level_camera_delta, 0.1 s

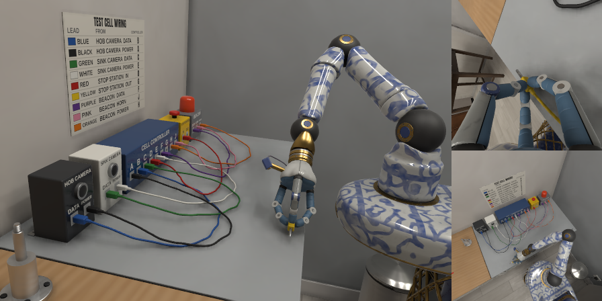R 179 402 727, -18 66 -73, 15 75 64, 6, tips 0 -8 141, 12 3 144, -12 3 144. Base. Camera 433, 2 32 95, 100 -7 0

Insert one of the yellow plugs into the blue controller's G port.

R500481500500500500514t500516489i469487474m533487473
